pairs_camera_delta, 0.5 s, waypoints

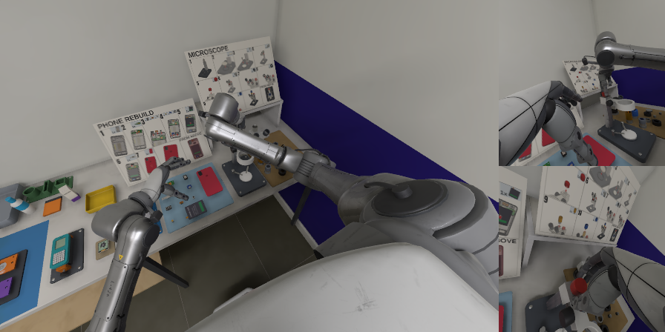R -64 -133 807, -1 64 77, 29 -73 61, 36, tips 14 25 134, 26 78 135, 6 78 136, -11 43 68. L -216 47 637, 48 10 87, 9 98 -16, 104, tips 9 10 133, 25 -112 135, 7 -113 135, -11 -113 131. Base. Head -29 50. Camera 742, 0 -64 -77

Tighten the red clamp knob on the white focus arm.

R: position x=-1 y=-1 z=+1 rotation rx=+0.0 ry=+0.0 rz=-0.1 grip=+1 thumb thumb_x=+0 thumb_y=-1 thumb_z=+0 index index_x=+0 index_y=-1 index_z=+0 middle middle_x=+1 middle_y=-1 middle_z=+0 ring ring_x=+0 ring_y=+0 ring_z=+3 | L: position x=+0 y=+0 z=+0 | base forward=+0 left=+0 turn_left=+0.0 | head pan=+0.2 tilt=+0.0
